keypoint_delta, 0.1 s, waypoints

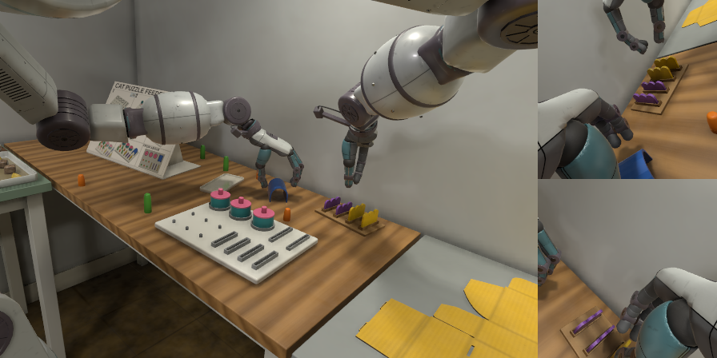R 249 336 943, 0 100 1, 44 -1 90, 18, tips 21 39 153, 34 77 155, 9 78 154. L 64 410 1077, 14 99 2, -99 14 -7, 69, tips 21 -13 153, 34 -103 155, 9 -103 155. Base. Camera 473, 3 35 94, 100 -8 0

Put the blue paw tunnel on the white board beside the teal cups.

R500500500502500504498500496t500500500i500501500m500500500 L501511501494499499503499499t500500500i500500500m500500500 B499500500
